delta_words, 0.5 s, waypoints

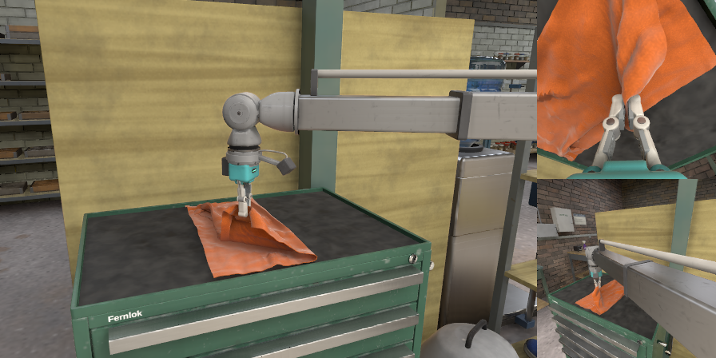R -47 261 763, 0 100 0, -40 0 -92, 2. Camera 1306, 0 25 97, 100 0 0

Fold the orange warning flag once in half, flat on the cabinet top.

R down 6 tipaway 0 close 2
